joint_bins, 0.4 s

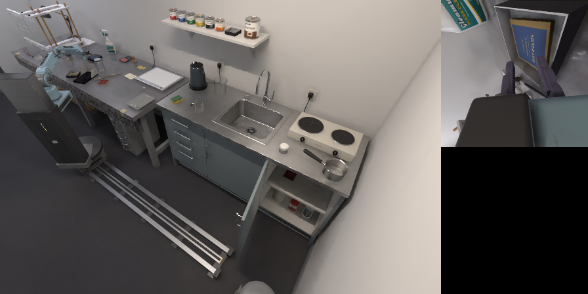R joints -8 76 -23 41 -29 22 141, 914 -52 402, 74 -35 -57, -52 24 -82, 33. Torso joints 554. Base. Camera -1776 -1546 1558, 69 -1 -72, -3 -100 -1

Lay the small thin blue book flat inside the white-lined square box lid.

119 111 122 160 129 114 137 119 128 128 128 128
